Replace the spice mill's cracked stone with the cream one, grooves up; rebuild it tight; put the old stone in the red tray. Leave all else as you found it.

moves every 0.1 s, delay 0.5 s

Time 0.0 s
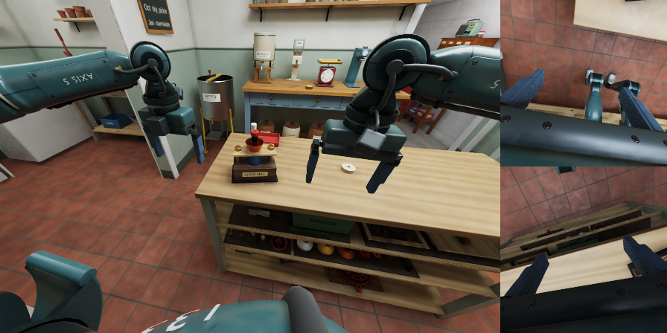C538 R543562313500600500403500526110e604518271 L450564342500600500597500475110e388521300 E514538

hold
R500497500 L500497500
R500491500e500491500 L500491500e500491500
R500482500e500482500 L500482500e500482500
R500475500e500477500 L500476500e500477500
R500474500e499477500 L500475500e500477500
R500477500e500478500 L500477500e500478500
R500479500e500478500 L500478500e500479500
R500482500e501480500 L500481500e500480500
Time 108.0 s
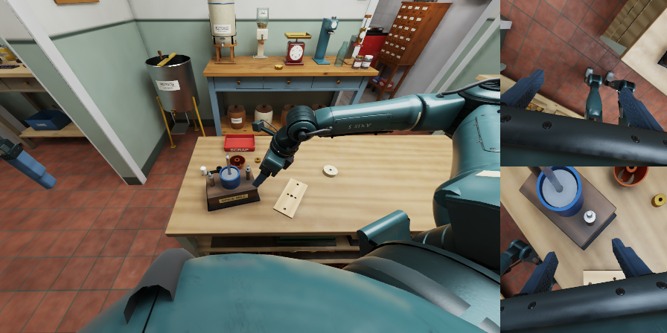C546 R503600338464592518544499590080e595535317 L390561293500600500592500539110e366519222 E477546

R492507499505522503500e461506508
R498506500502511501500
hold
hold
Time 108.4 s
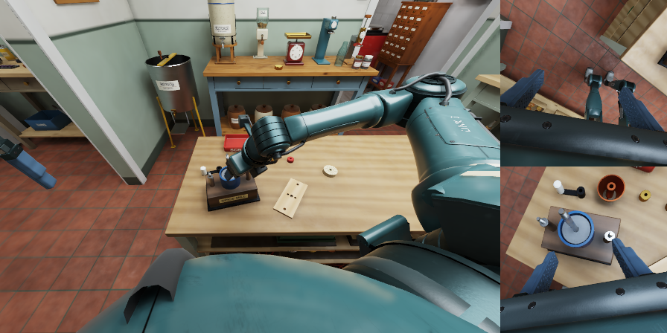C546 R487593336472585545584499555080e575537328 L390561293500600500592500539110e366518222 E477546

R499506504500500500500
R498513509
R496522516
R495526520
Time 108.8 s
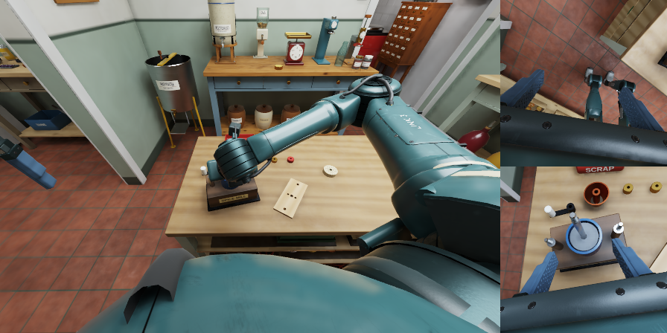C546 R482594335486579560597500523080e557539333 L391561293500600500592500539110e366518222 E477546

R496523518
R497516512
R498509506
R499504502
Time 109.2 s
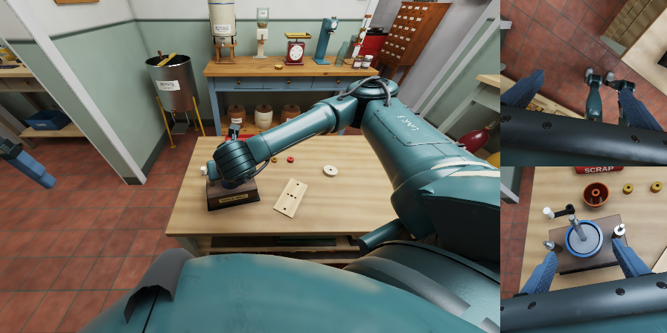C546 R482596337486579560597500523080e557540333 L391561293500600500592500539110e366518222 E477546

hold
hold
R501500500500501500477
hold
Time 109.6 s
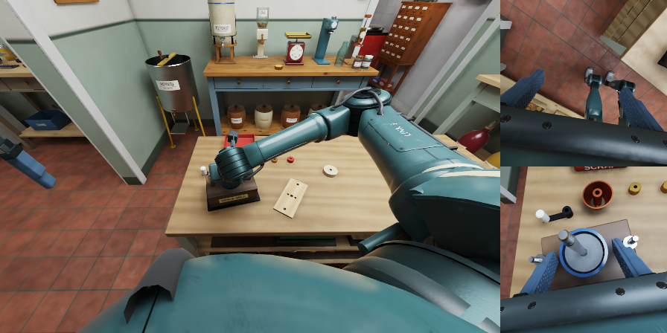C546 R480606344486579560597500523080e557545333 L391561293500600500592500539110e366518222 E477546

hold
hold
hold
hold
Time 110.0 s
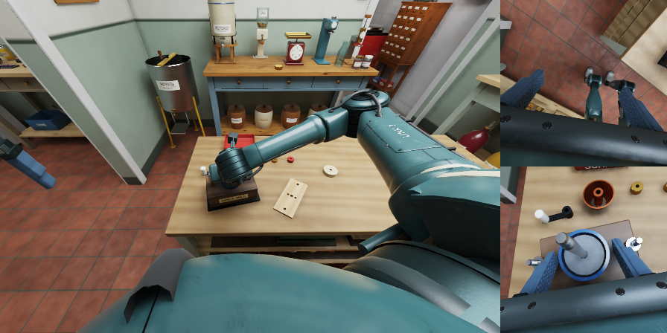C546 R480607345486579560597500523080e557546333 L391561293500600500592500539110e366518222 E477546

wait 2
R500493500
R500484500
R500471500e503481501
R500460500
R499453500
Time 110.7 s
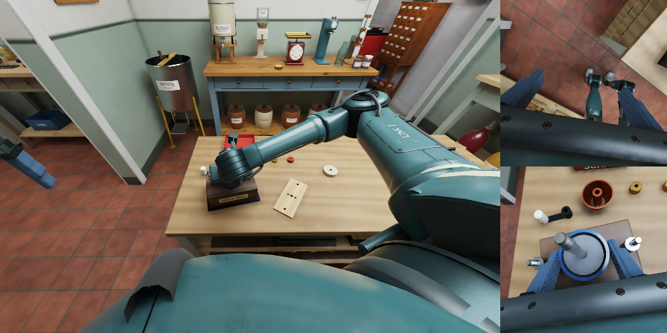C546 R480607345486579560598500522068e557546333 L391561293500600500592500539110e366518222 E477546

R500452500
R500453500
R501454501e504475497
R507459506501502500500e508478496
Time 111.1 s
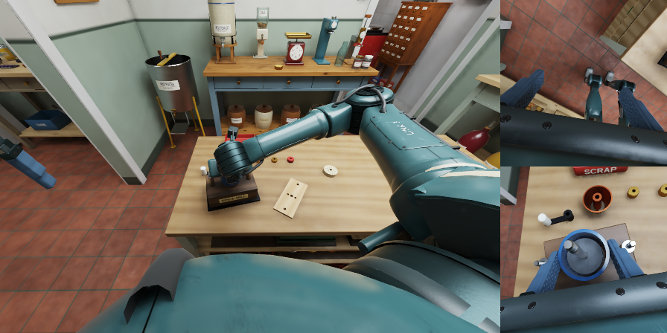C546 R480600345486579560598500522068e558542333 L391561293500600500592500539110e366518222 E477546

R516467512501504500500e516485495
R527488520500504500500e527496493
R536507528500505500500
R538519530500505500500
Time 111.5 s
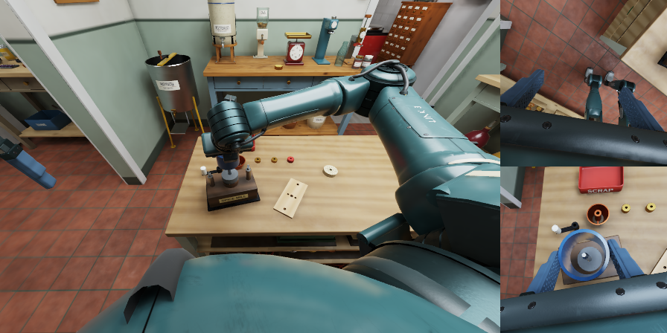C546 R480582345486579560597500522068e559532332 L391561293500600500592500539110e366518222 E477546

R538525529500504500500
R538527529500504500500
R537526528500504500500
R537526528500503500500
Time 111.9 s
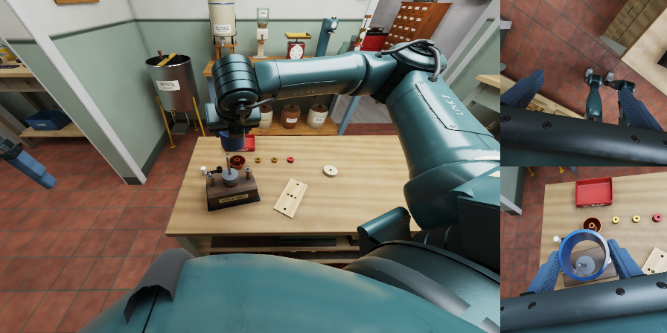C546 R487567350489579560598500518068e566526330 L391561293500600500592500539110e366519222 E477546

R537527528501503500500e524508485
R537527528501504500500
R537526529500504500500
R538526529500504500500
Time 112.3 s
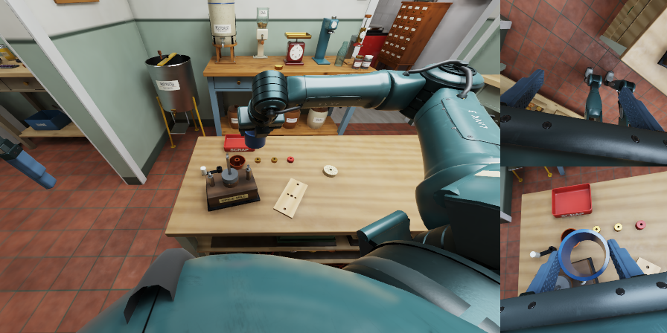C546 R503577362493579561599500512068e582533325 L391561293500600500592500539110e366519222 E477546

R538526528500504500500
R537526528500504500500
R536526528501503500500
R537527528501503500500
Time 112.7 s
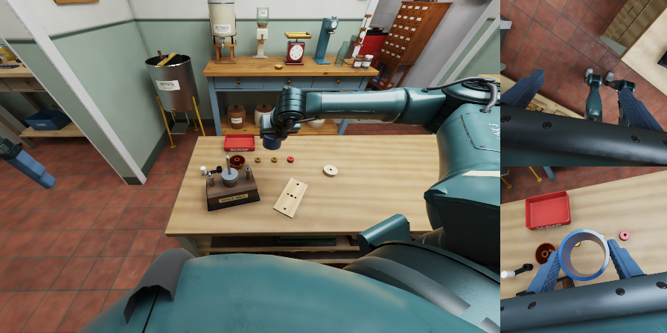C546 R519589374496579562600500506068e593537318 L390561293500600500592500539110e366518222 E477546

R537527527500504500500e501503499
R535529527500504500500
R531530525500504500500
R523531517500503500500
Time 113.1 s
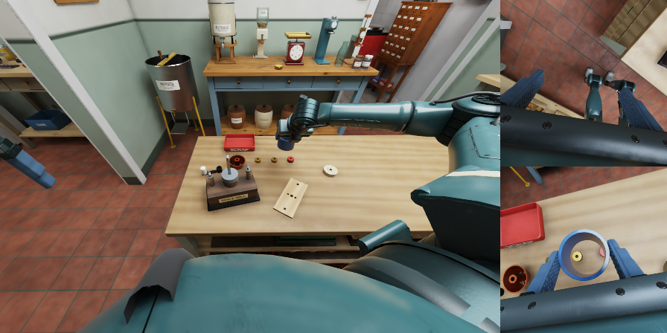C546 R536600387500579561600500501068e598541314 L390561293500600500592500539110e366518222 E477546

R514526510500502500500
R505518504
R501510501
R499505499
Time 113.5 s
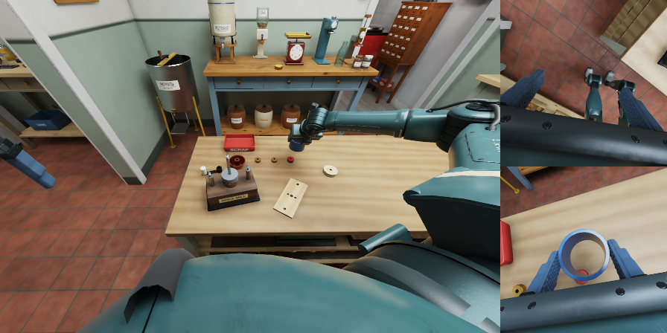C546 R552613399503579561600500495068e598544313 L391561293500600500592500539110e366518222 E477546

hold
hold
R500501499500501500500
hold
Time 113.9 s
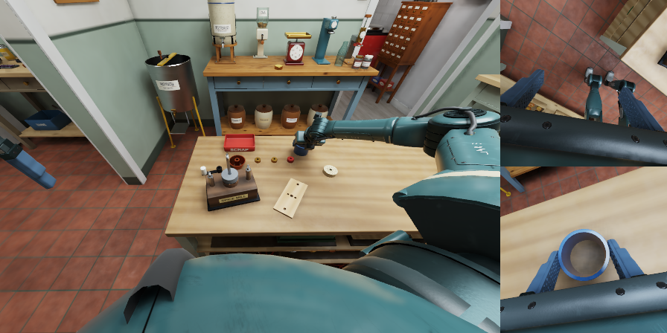C546 R559624404505579561600500492068e596548315 L391561293500600500592500539110e366518222 E477546

hold
R499502500500500500512
hold
hold
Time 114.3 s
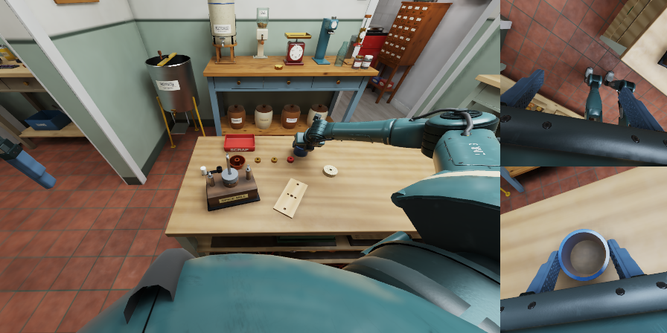C546 R559625404505579561600500492068e595548316 L391561293500600500592500539110e366518222 E477546

hold
hold
hold
R500493495
